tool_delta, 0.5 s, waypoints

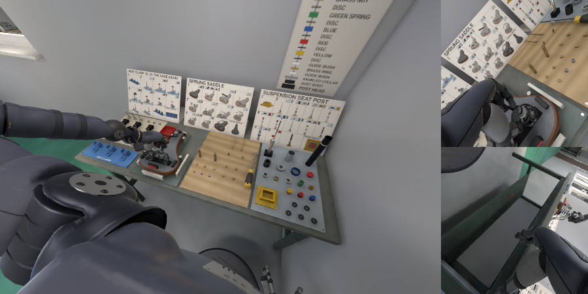R 233 746 -11, 52 30 80, -86 22 47, 96, tips 15 -12 123, 21 106 124, 4 106 125, -13 107 122, -28 104 102. L -278 527 435, -1 100 0, -63 -1 -77, 1, tips 18 -35 106, 19 -58 108, 6 -43 74, -10 -40 66, -22 -39 59. Head 32 49. Camera 1449, 0 75 66, 100 0 0

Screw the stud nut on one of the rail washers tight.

R500500500t500500500r500500500 L501500501500501473499t500494497i501508496m500500497r500500497l501500497
